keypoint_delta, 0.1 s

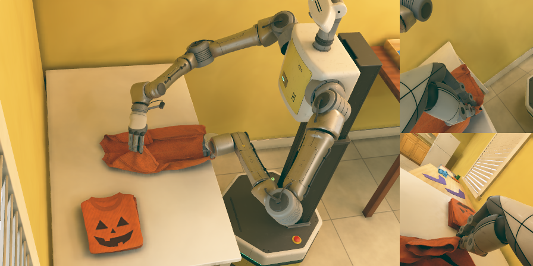R -66 1482 1280, -3 91 -41, -5 -41 -91, 0, tips 17 44 135, 27 54 136, 5 50 133, -11 51 132. L 233 1526 1325, -2 100 6, 19 7 -98, 0, tips 17 -43 134, 26 -54 136, 5 -52 135, -11 -51 131. Base. Camera 2365, 9 72 68, 99 -12 0

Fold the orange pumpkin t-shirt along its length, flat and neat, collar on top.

R500500495500502505500499497t505539479i492477488m500492495r500501500 L501502499501500494499499503t505462480i493523488m500511494r500501500
